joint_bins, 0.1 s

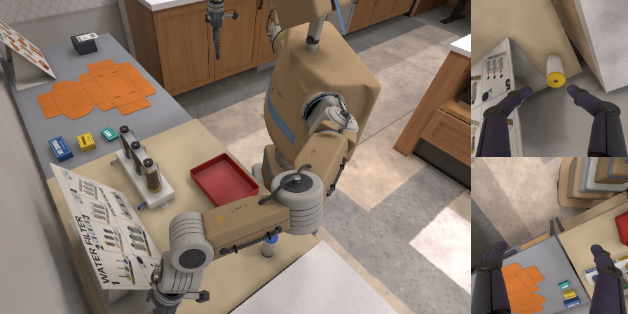R joints -3 145 25 125 -59 50 65, 281 -346 324, 0 0 -100, 0 100 0, 126, tips 0 -74 146, 0 74 147. L joints 112 59 -123 55 -64 18 0, 487 593 155, 33 0 -94, 0 100 -1, 54, tips 0 36 146, 0 -35 146. Torso joints 494. Base. Camera 356 810 888, -11 -68 -72, -99 11 4

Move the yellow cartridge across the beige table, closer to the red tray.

128 128 128 128 128 128 128 255 128 128 128 128 128 128 119 122 131 112 130 134 122 109 128 128 128 128 128 128 128 128 128 128
